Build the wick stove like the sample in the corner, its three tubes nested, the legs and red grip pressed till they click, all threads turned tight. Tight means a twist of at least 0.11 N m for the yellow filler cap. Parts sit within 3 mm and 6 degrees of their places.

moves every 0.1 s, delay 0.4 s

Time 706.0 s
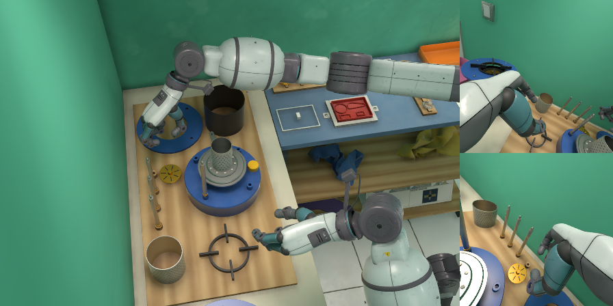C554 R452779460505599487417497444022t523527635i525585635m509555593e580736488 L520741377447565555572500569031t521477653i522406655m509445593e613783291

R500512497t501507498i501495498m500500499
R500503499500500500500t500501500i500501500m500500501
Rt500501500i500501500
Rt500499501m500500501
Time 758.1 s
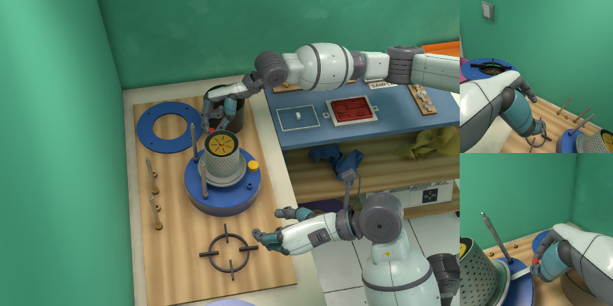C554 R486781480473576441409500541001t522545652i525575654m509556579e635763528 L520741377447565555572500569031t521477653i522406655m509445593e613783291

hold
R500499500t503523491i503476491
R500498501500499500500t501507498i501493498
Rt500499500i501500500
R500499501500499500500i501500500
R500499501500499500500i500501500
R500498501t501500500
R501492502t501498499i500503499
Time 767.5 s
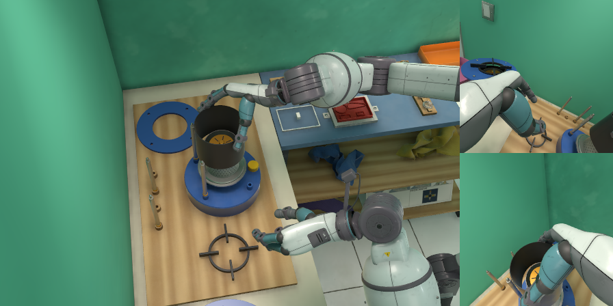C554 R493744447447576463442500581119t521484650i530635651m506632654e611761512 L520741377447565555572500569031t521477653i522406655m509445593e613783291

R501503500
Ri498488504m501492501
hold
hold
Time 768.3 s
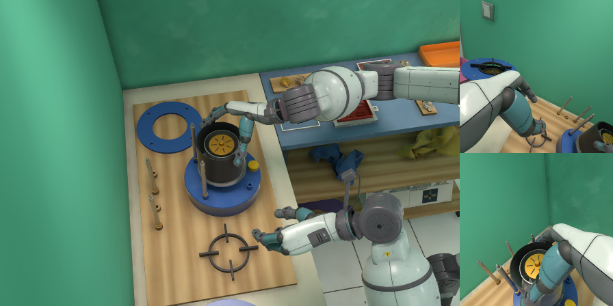C554 R493754446447576462442500581119t521484650i529635651m506632654e615765513 L520741377447565555572500569031t521477653i522406655m509445593e613783291

R500505500
R500505500
R500505500
R500505500
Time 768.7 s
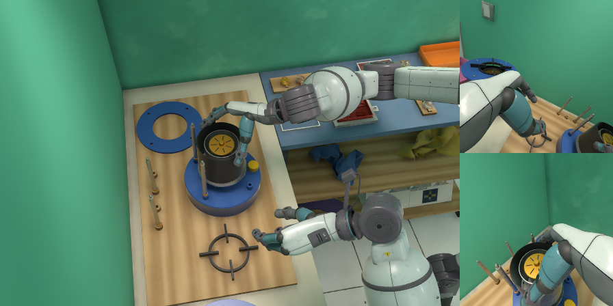C554 R493755447447576463442500581119t521484650i529635651m506631654e616765513 L520741377447565555572500569031t521477653i522406655m509445593e613783291

R500500500t500511502
hold
hold
hold
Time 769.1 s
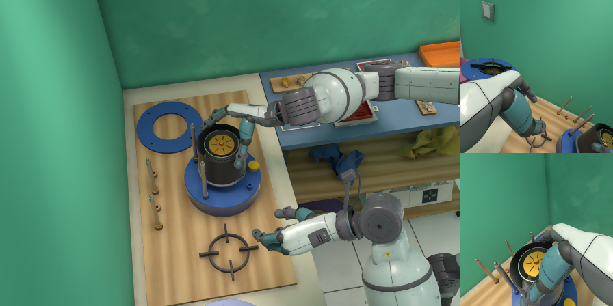C554 R493756447447576463442499581119t521484650i530635651m506631654e616766513 L520741377447565555572500569031t521477653i522406655m509445593e613782291

hold
hold
Rt499506502i499491503m501494501
Rt499502500i500497501m500498500
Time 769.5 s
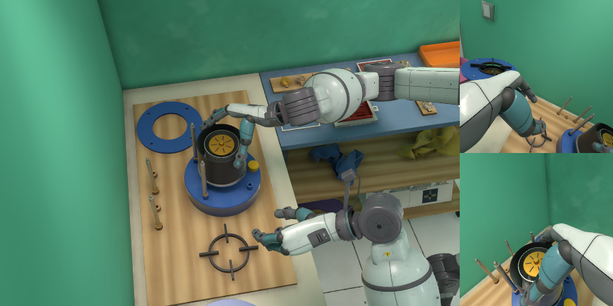C554 R493756446447577463442499581119t522485651i530635651m506632654e616765513 L520741377447565555572500569031t521477653i522406655m509445593e613783291

R500500501499499500500t500500499i500501500m500501500
R500499501t500501500i500501499
R502493502t500499499i500501499m500501499
R504486503m500501499
R505475505t501498498i500509495m500504497
R506467506t499493496i500514492m500508495
R504469505499499501500t499490494i500514491m500510493e494487505
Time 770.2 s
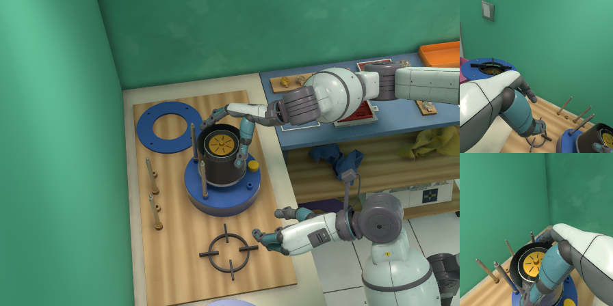C554 R493755447447576462441499581119t522482649i530636651m506633654e616765513 L520741377447565555572500569031t521477653i522406655m509445593e613783291

R501478502t499493497i500509494e496490504
R499489501499499500500
R499496500i500498500
hold
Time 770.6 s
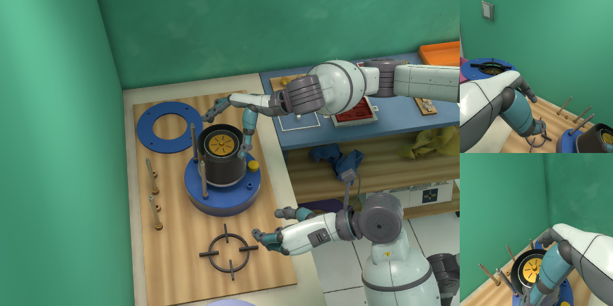C554 R496743449447576462441500581119t521476646i530644648m506640649e614761515 L520741377447565555572500569031t521477653i522406655m509445593e613783291

hold
R495499508498498501500t500502501i500495503m500498501
R488499518496496503500t500506503i500492505m500495504
R478499532494493504500t500509505i500489506m500492506
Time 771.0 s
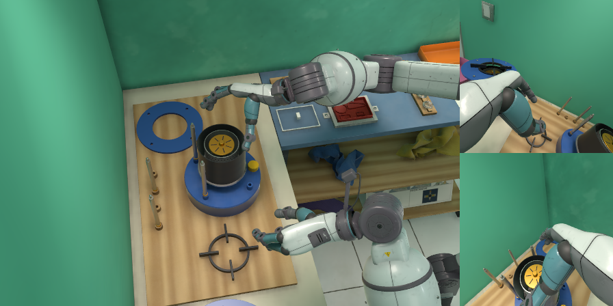C554 R495740449447575461440500580119t521473644i530645645m506644646e614759515 L520741377447565555572500569031t521477653i522406655m509445593e613782291

R470499539492490505500t500510506i500489506m500490506e517494519
R461499536491489506500i500489505m500489505
R455500528491489507500t500506503i500489503m500489503
R448500516490489507500t500507503i500489502m500489502
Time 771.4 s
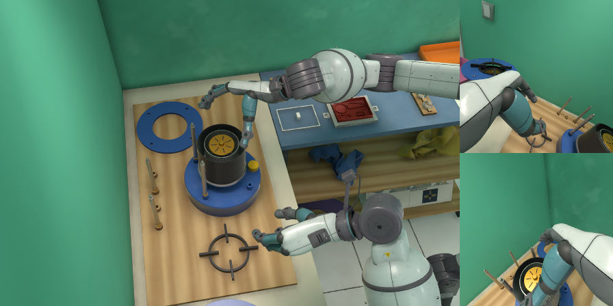C554 R490740456448572454436502576119t521477647i530637650m506640649e617759519 L520741376447565555572500569031t521477653i522406655m509445593e613782291

R444502508490489507500t500509502i500491500m500490500
R443503503491489507500t500511502i500492500m500490500
R446506501491490507500t500509501i500491500m500490500
R458516496490490507500t500509500i500490500m500489500
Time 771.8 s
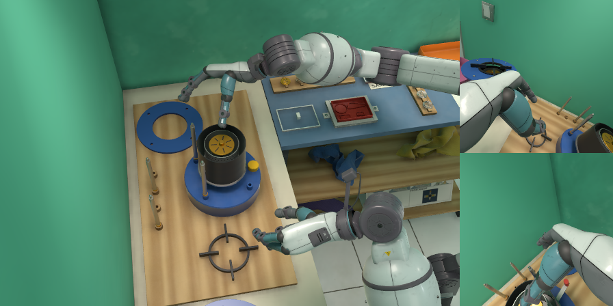C554 R475739466451562439425505565119t521485651i530624655m506628654e617758519 L520741377447565555572500569031t521477653i522406655m509445593e613783291

R470529489491490507500t500509500i500489500m500489500
R482542483491490506500t500510500i500489500m500488500
R490549478491490506500t500510500i500489500m500489500
R494553476491490506500t500510500i500489500m500489500
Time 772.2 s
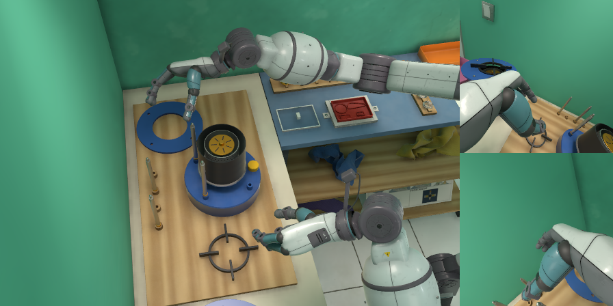C554 R451741466459546421413506548093t521499654i529611655m506613654e604757508 L520741377447565555572500569031t521477653i522406655m509445593e613782291

R495550477491490506500t500509500i500489500m500489500
R495538482493492505500t500509500i500489500m500489500
R497527487495495503500t500509500i500495500m500495500
R499513493t500510500i500496500m500495500
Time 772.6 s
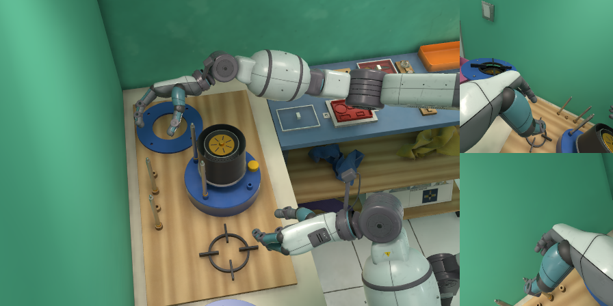C554 R446760458470533410406503533067t521511654i529597655m506599654e600765494 L520741377447565555572500569031t521477653i522406655m509445593e613783291

Rt500510500
R500499501500500500500t500501500i500497500
Rt501506499i500495499m500496500
Rt500502500i501500500m500499500
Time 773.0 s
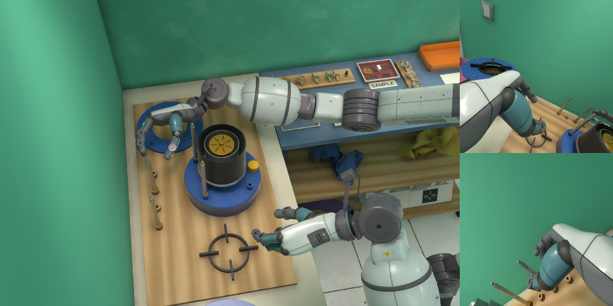C554 R445772452476524406403501525047t521521654i529588655m506590654e596769484 L520741377447565555572500569031t521477653i522406655m509445593e613783291

R500500499t500505499i500498500
R499501494t500501500m500499500
R497502489t500504500i500495500m500495500
R496503486t500504500i500495500
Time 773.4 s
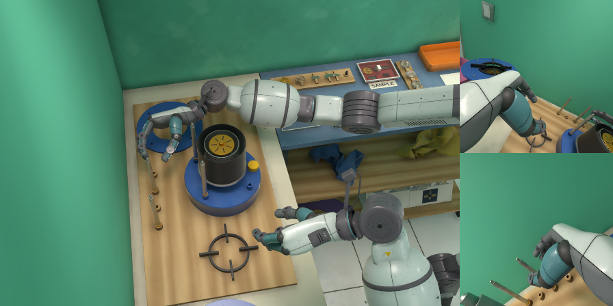C554 R445772452476523406403501525038t522527653i529584654m506586654e596769484 L520741377447565555572500569031t521477653i522406655m509445593e613783291

R496504485t500505500i500495500m500495500
R496504486t500505500i500495500m499495500
R497503488t500504500i500495500m499495500
R498502492t500504500i500495500m500495500
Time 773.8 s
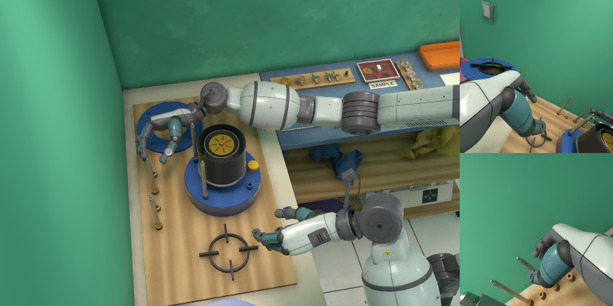C554 R444772448476523406403501525029t522531653i530581655m506582654e595769482 L520741377447565555572500569031t521477653i522406655m509445593e613783291

R499502495t500504500i500495500m500495500
Rt500504500i500494500m500495500
Rt499505500i500494500m500495500
Rt499505500i500494500m500495500
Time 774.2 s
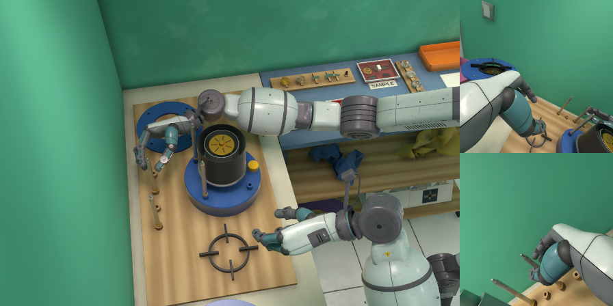C554 R442774443476524406403501525020t522536653i530575655m505577654e594769479 L520741377447565555572500569031t521477653i522406655m509445593e613783291

Rt499500500i500499500m500495500
Rt500503499i500497499m500499499
Rt501511497i500492497m500498498
Rt502519494i500488495m501496497
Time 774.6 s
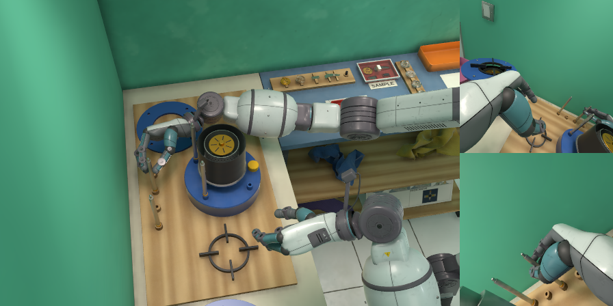C554 R442774443476524406403501525009t521540654i530569655m506571655e594769478 L520741377447565555572500569031t521477653i522406655m509445593e613783291

Rt502522493i499486494m501494497
hold
hold
R500495500
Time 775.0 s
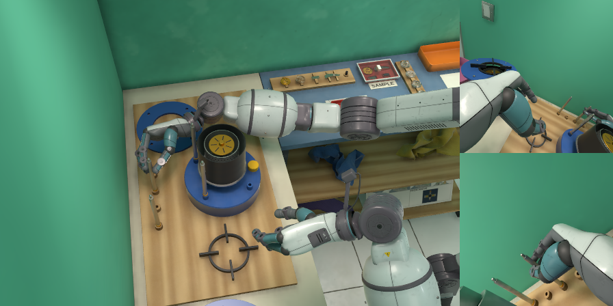C554 R442774443476524406403501525007t522541653i530568655m506570654e594769478 L520741377447565555572500569031t521477653i522406655m509445593e613783291

R500489500
R501479505e501494512
R503471512
R505463521
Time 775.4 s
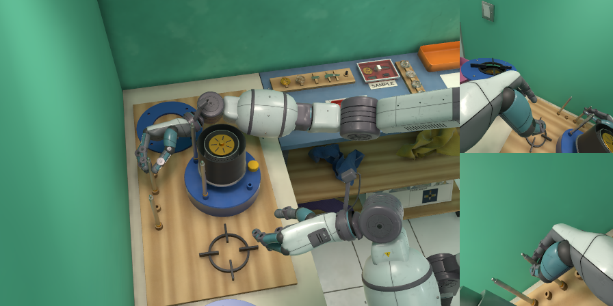C554 R442774443476524406403501525006t521542653i529568655m506570654e594769479 L520741377447565555572500569031t521477653i522406655m509445593e613783291

R506459526
R506456530
R507457531
R512460530
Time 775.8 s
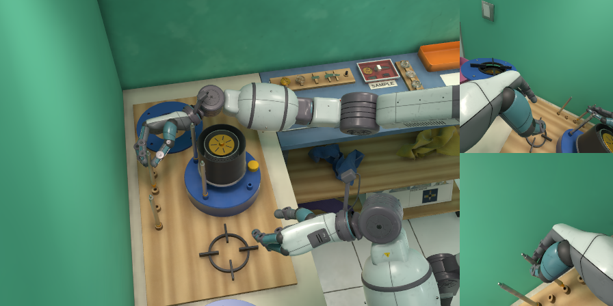C554 R443764446476524406403501525006t521542653i529568655m506570654e595766485 L520741377447565555572500569031t521477653i522406655m509445593e613783291

R519468528
R530481525e525503531
R541492523
R548498522
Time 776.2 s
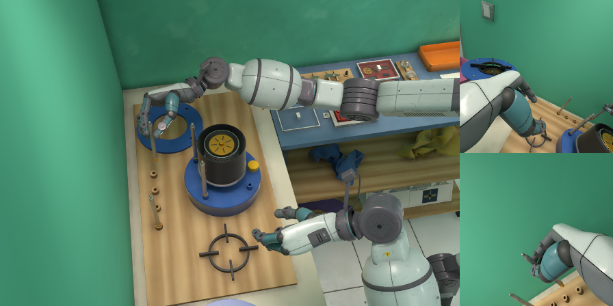C554 R447744460476524406403501525006t521542653i529568655m506570654e596760495 L520741377447565555572500569031t521477653i522406655m509445593e613783291

R550500521
R550500520
R550500520
R549503517
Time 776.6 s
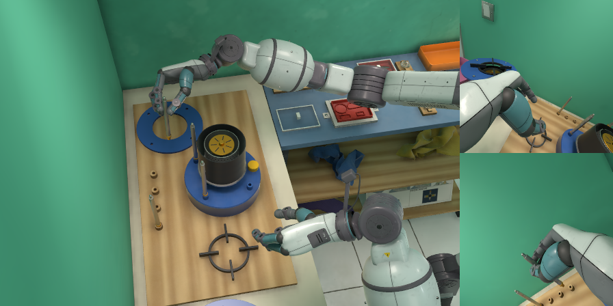C554 R463739470475524406403501526006t521542653i529568655m506570654e610764509 L520741377447565555572500569031t521477653i522406655m509445593e613783291

R547507510e545507523
R542514495
R537521482
R532525475
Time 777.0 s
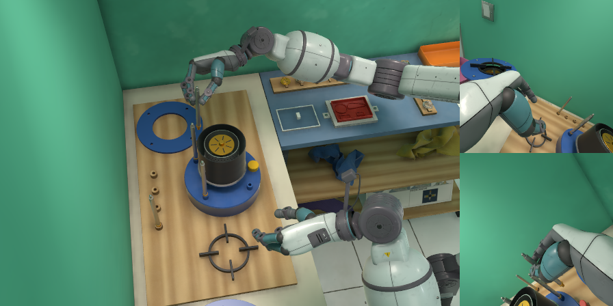C554 R484739477475524406403500526006t521542653i529568655m506570654e630769521 L520741377447565555572500569031t521477653i522406655m509445593e613782291

R526525477
R516520485
R507514493
R502506498
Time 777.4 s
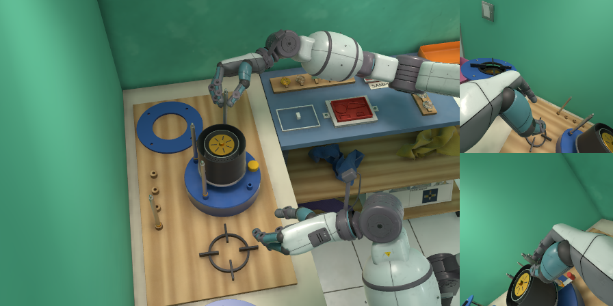C554 R499745473475524406403501525006t521542653i529568655m506570654e647773525 L520741377447565555572500569031t521477653i522406655m509445593e613783291

hold
R500500500
hold
Rt504520494
